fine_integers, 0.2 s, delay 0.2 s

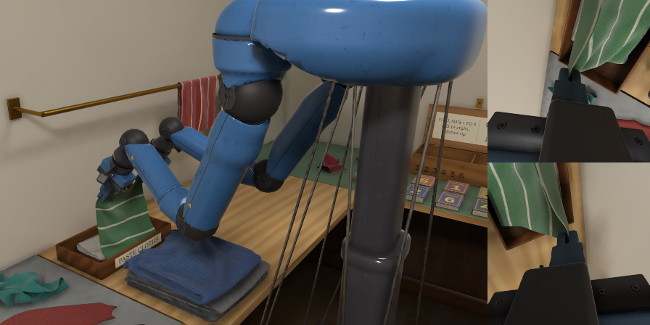R 671 -78 222, 58 4 -82, 81 6 58, 3. L 659 84 222, 57 4 -82, -82 -6 -57, 3. Base. Camera -351 910 769, 51 -80 -33, -84 -54 2
67088,-7788,22233,18069,19469,6191,257,65883,8418,22230,-19341,17915,-5679,310,0,0,0

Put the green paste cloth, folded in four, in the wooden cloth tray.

70500,-7751,20762,18448,19150,5920,0,69936,8518,20752,-19111,18391,-5718,0,-7,-4,6
